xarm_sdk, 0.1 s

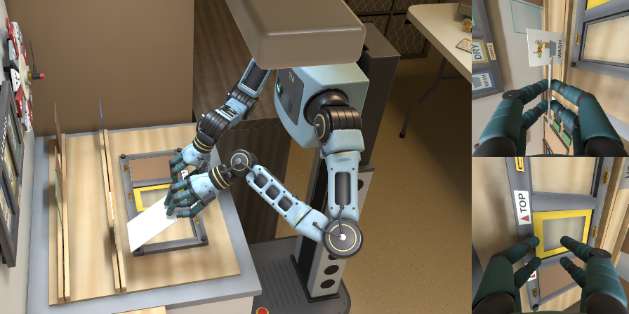R 415 0 72, 43 0 -90, 90 1 43, 30, tips 19 -23 131, 19 23 131, -19 23 131, -19 -23 131. L 480 221 189, 82 0 -57, -57 0 -82, 0, tips 19 6 131, 19 -7 131, -19 -8 130, -19 6 131. Base. Camera 628 1214 1233, -22 -72 -65, -97 24 6
right.set_servo_cartesian([415.4, -0.3, 72.3, 154.5, 0.1, 90.4])
right.set_gripper_position(227)
right.move_thumb(18.6, -23.5, 130.9)
right.move_index(18.6, 22.6, 131.2)
right.move_middle(-18.6, 23.0, 131.0)
right.move_ring(-18.6, -22.7, 131.3)
left.set_servo_cartesian([479.8, 220.8, 188.5, -124.9, 0.0, -90.0])
left.set_gripper_position(0)
left.move_thumb(18.6, 6.0, 130.5)
left.move_index(18.6, -7.4, 130.8)
left.move_middle(-18.6, -8.2, 130.3)
left.move_ring(-18.6, 6.1, 131.0)
base.move(0.0, 0.0, 0.0)

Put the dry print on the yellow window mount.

right.set_servo_cartesian([447.9, -35.8, 99.1, 152.7, 0.0, 90.4])
right.set_gripper_position(231)
right.move_thumb(18.6, -24.1, 130.8)
right.move_index(18.6, 23.4, 130.7)
right.move_middle(-18.6, 23.0, 130.5)
right.move_ring(-18.6, -23.7, 130.8)
left.set_servo_cartesian([475.3, 202.4, 182.7, -124.2, 0.0, -90.0])
left.move_thumb(18.6, -3.8, 125.7)
left.move_index(18.6, 6.5, 124.6)
left.move_middle(-18.6, 0.2, 126.9)
left.move_ring(-18.6, -3.9, 126.6)
